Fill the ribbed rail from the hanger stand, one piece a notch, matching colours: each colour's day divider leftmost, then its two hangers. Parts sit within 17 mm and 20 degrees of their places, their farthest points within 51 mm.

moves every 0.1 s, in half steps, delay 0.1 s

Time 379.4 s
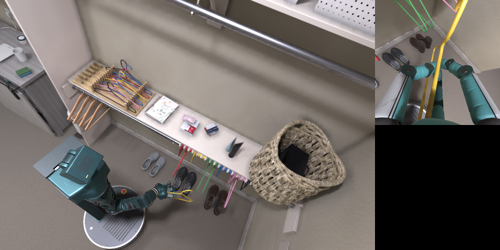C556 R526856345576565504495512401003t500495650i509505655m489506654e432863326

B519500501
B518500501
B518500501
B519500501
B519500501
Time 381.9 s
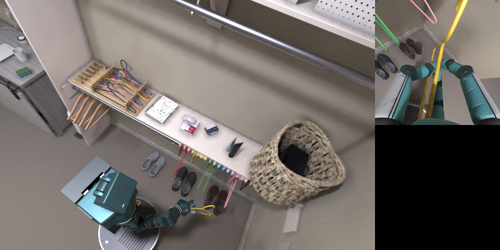C556 R562856322576565505497512401003t500495650i509505655m489506654e468863302

B512500500
B512500500
B512500501
B512500501
B511500501
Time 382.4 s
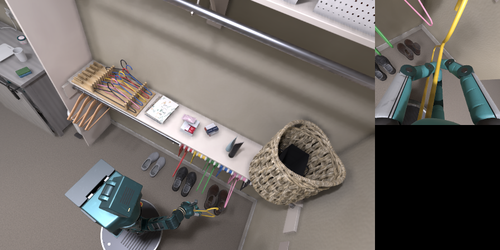C556 R568856318576565505497512401003t500495650i509505655m489506654e473863298

B510500500
B509500500
B509500500
B509500500
B509500500
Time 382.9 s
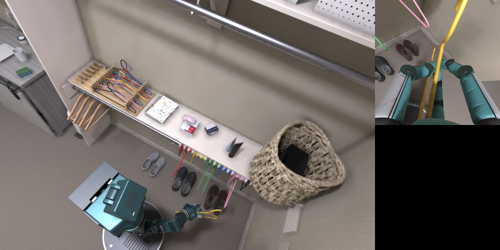C556 R571856316576565505497512401003t500495650i509505655m489506654e478863295

B508500501
B507500501
B506500501
B506500500
B506500500
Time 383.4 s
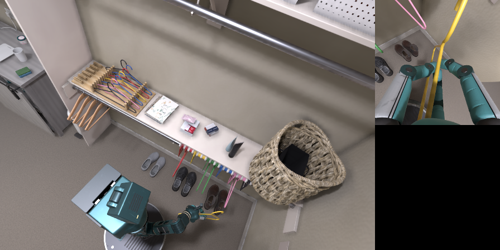C556 R575856314576565505497512401003t500495650i509505655m489506654e481863293

B505500500
B505500500
B504500500
B504500500
hold
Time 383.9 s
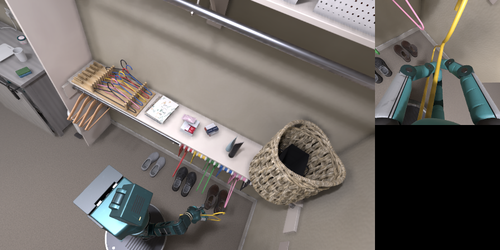C556 R577856312576565505497512401003t500495650i509505655m489506654e483863292

B502500500
B502500500
hold
hold
hold
